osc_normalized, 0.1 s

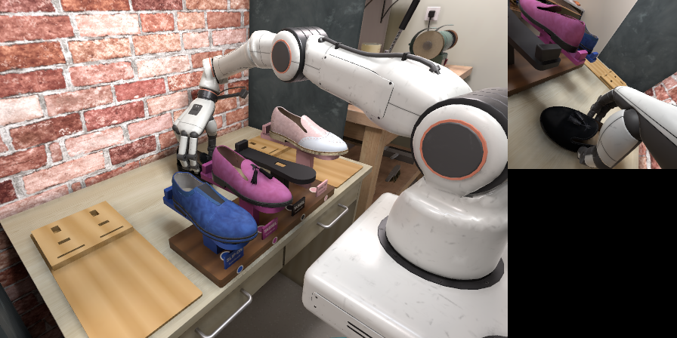R 739 -67 53, 0 -1 -100, -23 97 -1, 66, tips 21 21 177, 34 110 178, 9 107 178, -14 58 83, -30 58 75. Base. Camera 28 453 495, 60 -64 -48, -73 -68 0

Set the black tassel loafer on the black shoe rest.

[-0.006, -0.002, 0.145, 0.000, 0.000, 0.000, 0.24, 0.000, 0.000, 0.000, 0.000, 0.000, 0.000, 0.000, 0.000, 0.000, -0.003, 0.006, -0.006, 0.000, 0.000, 0.000, 0.000, 0.000, 0.000]
